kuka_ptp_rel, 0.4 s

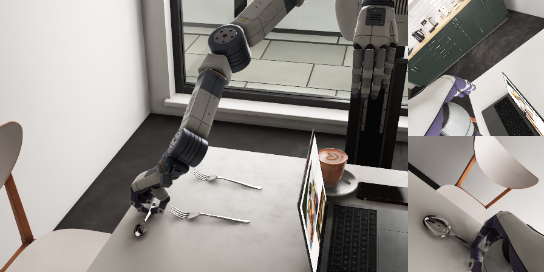R joints 61 31 -79 31 -139 71 -76, 644 -509 -2, 0 0 -100, 0 -100 0, 0, tips 17 35 106, 19 52 107, 7 43 68, -10 41 60, -22 40 55. L joints 88 6 -65 80 48 -99 62, 623 -45 394, 0 0 -100, -100 0 0, 96, tips 15 12 123, 21 -106 124, 4 -106 125, -13 -107 122, -28 -104 102. Torso joints 705. Camera 1664 -33 843, -83 -27 -49, -29 96 -3

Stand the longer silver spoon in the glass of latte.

R: PTP_REL {A1 1.65, A2 4.12, A3 -0.08, A4 7.97, A5 0.24, A6 4.63, A7 1.13}
R: SET_thumb({thumb_x -0.6, thumb_y 1.6, thumb_z -0.4})
R: SET_index({index_x 0.2, index_y -1.5, index_z -0.7})
R: SET_ring({ring_x 0.0, ring_y -0.1, ring_z 1.0})
